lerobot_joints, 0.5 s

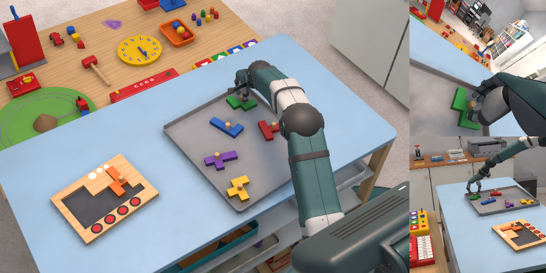R joints 35 50 70 23 0, 658 -387 43, 0 -2 -100, 82 -58 1, 29, tips 15 25 124, 24 69 125, 6 69 125. Torso joints 490. Base. Camera -84 586 1277, 44 -47 -77, -73 -69 0
{"j1.pos": 35.4, "j2.pos": 50.2, "j3.pos": 69.7, "j4.pos": 23.4, "j5.pos": -0.1, "grip.pos": 30, "thumb_x.pos": 15.3, "thumb_y.pos": 25.1, "thumb_z.pos": 124.3, "index_x.pos": 24.0, "index_y.pos": 68.6, "index_z.pos": 125.4, "middle_x.pos": 6.5, "middle_y.pos": 68.7, "middle_z.pos": 125.3, "t1.pos": 490.4, "forward.pos": 0.0, "left.pos": 0.0, "turn_left.pos": 0.0}

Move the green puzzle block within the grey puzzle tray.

{"j1.pos": 35.3, "j2.pos": 50.6, "j3.pos": 69.7, "j4.pos": 22.9, "j5.pos": 0.0, "grip.pos": 13, "thumb_x.pos": 15.4, "thumb_y.pos": 33.1, "thumb_z.pos": 124.3, "index_x.pos": 24.0, "index_y.pos": 59.4, "index_z.pos": 125.4, "middle_x.pos": 6.5, "middle_y.pos": 59.5, "middle_z.pos": 125.3, "t1.pos": 490.4, "forward.pos": 0.1, "left.pos": 0.0, "turn_left.pos": 0.0}
